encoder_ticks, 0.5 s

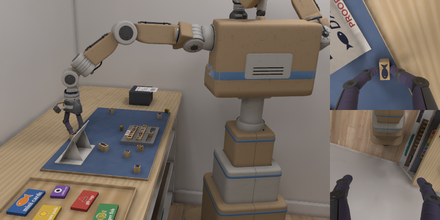R joints 149 -13 -120 77 -59 65 92, 346 -13 351, 0 0 -100, 0 100 0, 126, tips 0 -74 146, 0 74 147. L joints 41 105 -138 55 10 46 -45, -73 780 35, 0 0 -100, 65 76 0, 17, tips 0 16 146, 0 -17 147. Torso joints 493. Base. Camera -1419 588 629, 93 -12 -35, -12 -99 2
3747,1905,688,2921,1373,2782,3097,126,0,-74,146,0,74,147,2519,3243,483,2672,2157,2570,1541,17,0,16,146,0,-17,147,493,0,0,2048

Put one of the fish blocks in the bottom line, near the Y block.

3747,1906,688,2921,1373,2782,3097,126,0,-74,146,0,74,147,2365,3313,623,2797,2153,2530,1539,0,0,8,143,0,-4,142,493,0,0,2048
